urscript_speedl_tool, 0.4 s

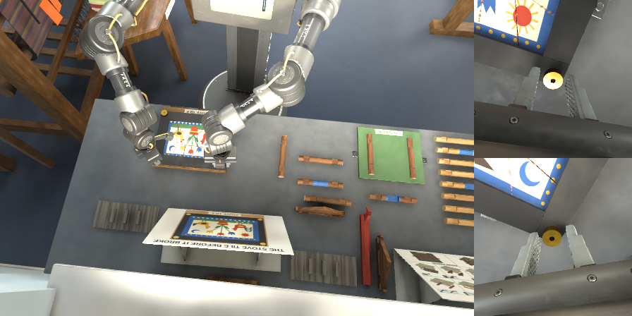R -300 1121 421, 0 100 0, 55 0 -84, 36. L -49 1122 397, 0 100 0, 100 0 0, 36. Base. Camera 1179, 1 94 35, 100 -1 0

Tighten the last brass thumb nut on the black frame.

speedl(in_tool([0.001, -0.002, 0.001, 0.00, 0.00, 0.00]), a=5) # right
rq_move(216) # right
speedl(in_tool([0.000, 0.002, 0.001, 0.00, 0.00, 0.00]), a=5) # left
rq_move(216) # left
set_base([0.000, 0.000, 0.000])
